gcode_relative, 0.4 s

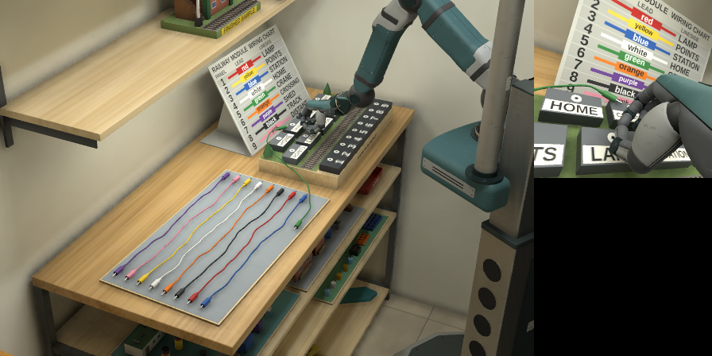R 607 208 901, 21 30 -93, 97 1 22, 0, tips 17 40 106, 19 53 108, 7 43 74. Base. Camera -1200 1541 2102, 71 -47 -52, -55 -84 0

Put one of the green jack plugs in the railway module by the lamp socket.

G91 G1 X0.1 Y0.1 Z0.3 A-0.3 B-0.1 C0.2 S0.0
M100 (thumb) 0.8 0.0 -0.1
M100 (index) 0.8 0.4 0.0
M100 (middle) 0.0 -0.6 -4.3
